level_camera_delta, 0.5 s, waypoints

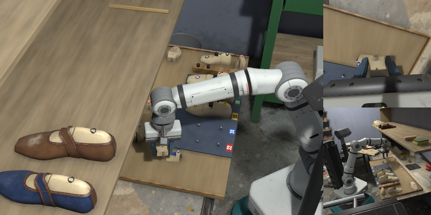R 8 1221 1047, 0 100 0, -99 0 -11, 43. Base. Camera 1293, 0 70 72, 100 0 0

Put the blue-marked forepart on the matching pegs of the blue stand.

R586503576500418500490
